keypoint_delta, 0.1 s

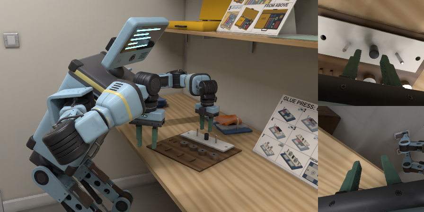R -39 412 948, -1 100 0, -96 -1 28, 40. L 235 534 1420, 0 100 0, 68 0 -73, 38. Base. Camera 613, 0 28 96, 100 0 0

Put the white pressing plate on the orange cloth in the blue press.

L500506498500500504506500497 B500500500
